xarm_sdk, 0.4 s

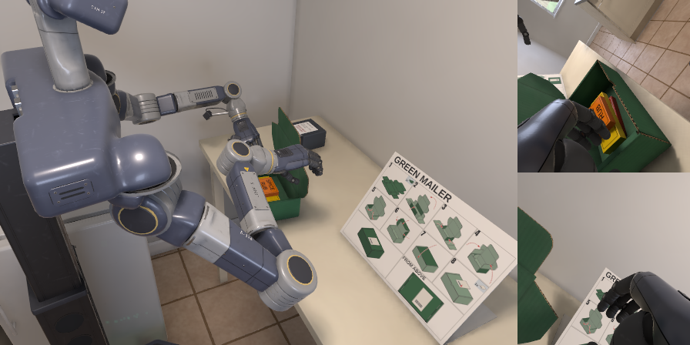R 522 -89 259, 52 -4 -85, 85 -7 53, 38, tips 15 20 124, 21 74 125, 4 74 125, -12 74 122, -28 76 109. L 551 257 97, 23 -14 -96, 29 96 -7, 38, tips 15 -20 124, 21 -73 126, 4 -74 126, -13 -74 122, -27 -76 109. Base. Camera -24 -754 881, 42 69 -59, 86 -51 2
right.set_servo_cartesian([522.1, -89.0, 258.6, 148.2, 0.0, 85.1])
right.set_gripper_position(341)
right.move_thumb(15.1, 20.2, 124.1)
right.move_index(20.8, 73.7, 125.2)
right.move_middle(4.1, 73.6, 125.1)
right.move_ring(-12.3, 73.9, 121.8)
right.move_little(-27.8, 76.3, 109.0)
left.set_servo_cartesian([550.7, 257.0, 97.5, -175.7, 14.9, 164.4])
left.set_gripper_position(337)
left.move_thumb(15.0, -20.4, 124.2)
left.move_index(20.9, -73.4, 125.6)
left.move_middle(4.2, -73.7, 125.5)
left.move_ring(-12.6, -73.8, 122.0)
left.move_little(-27.4, -75.7, 109.5)
base.move(0.0, 0.0, 0.0)

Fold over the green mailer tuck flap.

right.set_servo_cartesian([522.3, -89.1, 258.5, 148.3, 0.0, 85.1])
right.set_gripper_position(340)
right.move_thumb(15.0, 19.5, 123.8)
right.move_index(20.8, 73.8, 125.2)
right.move_middle(4.1, 73.2, 124.5)
right.move_ring(-12.4, 73.4, 121.8)
right.move_little(-27.8, 76.2, 109.0)
left.set_servo_cartesian([557.7, 250.8, 68.2, -175.7, 15.0, 164.4])
left.set_gripper_position(340)
left.move_thumb(15.0, -20.7, 124.5)
left.move_index(20.9, -73.6, 125.7)
left.move_middle(4.2, -73.6, 125.6)
left.move_ring(-12.6, -73.6, 122.0)
left.move_little(-27.4, -75.5, 109.5)
